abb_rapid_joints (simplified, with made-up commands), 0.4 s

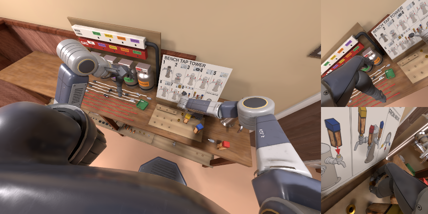R joints -2 71 -121 56 61 -80 141, 520 -86 806, 0 0 -100, 42 -91 0, 11, tips 15 34 124, 24 58 126, 6 60 125, -10 40 66, -21 39 59. L joints 74 58 -50 130 60 -108 27, 382 296 1130, 0 0 -100, -100 0 0, 96, tips 15 12 123, 21 -106 124, 4 -106 125, -13 -107 122, -28 -104 102. Torso joints 659. Base. Camera 99 25 1506, 50 18 -85, 33 -94 0
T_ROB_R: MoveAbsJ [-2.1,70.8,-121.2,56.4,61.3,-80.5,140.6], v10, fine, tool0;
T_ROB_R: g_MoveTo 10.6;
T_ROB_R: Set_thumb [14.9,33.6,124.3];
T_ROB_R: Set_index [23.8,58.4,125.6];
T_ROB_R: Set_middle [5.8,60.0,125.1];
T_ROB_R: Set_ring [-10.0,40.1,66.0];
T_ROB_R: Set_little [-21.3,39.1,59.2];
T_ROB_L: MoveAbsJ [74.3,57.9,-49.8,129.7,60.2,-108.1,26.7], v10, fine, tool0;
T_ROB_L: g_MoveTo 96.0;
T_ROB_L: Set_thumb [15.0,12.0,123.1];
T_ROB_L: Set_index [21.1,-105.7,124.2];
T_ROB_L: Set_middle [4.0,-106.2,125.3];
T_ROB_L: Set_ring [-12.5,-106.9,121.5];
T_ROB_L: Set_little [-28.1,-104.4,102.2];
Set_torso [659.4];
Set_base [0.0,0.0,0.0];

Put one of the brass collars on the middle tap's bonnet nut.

T_ROB_R: MoveAbsJ [0.4,74.4,-119.7,62.3,61.4,-83.8,140.9], v80, fine, tool0;
T_ROB_R: g_MoveTo 0.0;
T_ROB_R: Set_thumb [15.8,45.9,120.7];
T_ROB_R: Set_index [22.8,52.9,123.6];
T_ROB_R: Set_middle [5.8,55.4,123.1];
T_ROB_R: Set_ring [-9.9,40.0,60.5];
T_ROB_R: Set_little [-20.3,39.6,55.4];
Set_base [0.1,0.0,0.0];
